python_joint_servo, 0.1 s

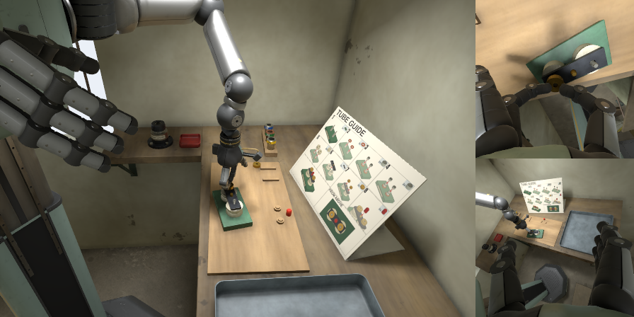R joints 95 58 -55 137 -64 11 -138, 440 -46 572, 35 71 -61, 82 -55 -17, 126, tips 0 -75 145, 23 74 147, 0 74 147, -23 74 147. L joints 84 81 -122 118 -56 -17 -136, 327 419 96, 0 0 -100, 21 -98 0, 11, tips 0 16 131, 23 -101 131, 0 -12 133, -23 -101 130. Torso joints 923. Base. Camera 707 -227 695, -40 73 -56, 87 49 3
right.servo_j([1.665, 1.004, -0.952, 2.390, -1.124, 0.200, -2.412])
right.gripper.move(0.126)
right.move_thumb(0.000, -0.075, 0.145)
right.move_index(0.023, 0.074, 0.147)
right.move_middle(0.000, 0.074, 0.147)
right.move_ring(-0.023, 0.074, 0.147)
left.servo_j([1.467, 1.418, -2.125, 2.057, -0.977, -0.301, -2.378])
left.gripper.move(0.011)
left.move_thumb(0.000, 0.016, 0.131)
left.move_index(0.023, -0.101, 0.131)
left.move_middle(0.000, -0.012, 0.133)
left.move_ring(-0.023, -0.101, 0.130)
torso.move(0.923)
base.move(0.000, 0.000, 0.000)

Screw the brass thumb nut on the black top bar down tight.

right.servo_j([1.664, 1.005, -0.952, 2.390, -1.123, 0.198, -2.412])
left.servo_j([1.425, 1.423, -2.080, 2.056, -0.980, -0.303, -1.895])
left.gripper.move(0.007)
left.move_thumb(0.000, 0.013, 0.130)
left.move_index(0.023, -0.103, 0.129)
left.move_middle(0.000, -0.011, 0.130)
left.move_ring(-0.023, -0.102, 0.130)
